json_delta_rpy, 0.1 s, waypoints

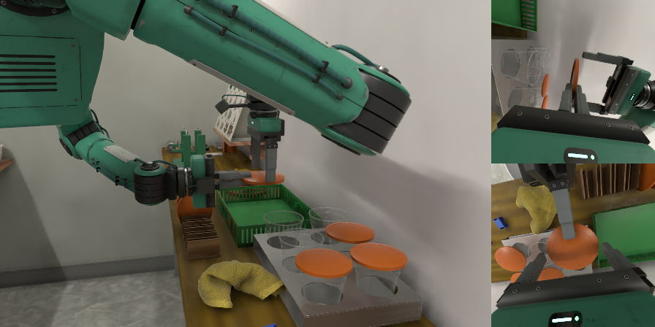R 510 43 231, 1 1 -100, 29 96 1, 110. L 472 54 211, 96 -30 0, 0 0 100, 6. Base. Camera 45 -685 452, 49 84 -23, 87 -50 0

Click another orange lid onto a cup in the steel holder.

{"right": {"position": {"x": 0.1, "y": -0.4, "z": -16.4}, "rotation": {"roll": 0.0, "pitch": -0.1, "yaw": 0.0}}, "left": {"position": {"x": -0.3, "y": 0.9, "z": -0.4}, "grip": 0.06}, "base": {"forward": 0.1, "left": 0.2, "turn_left": 0.0}}
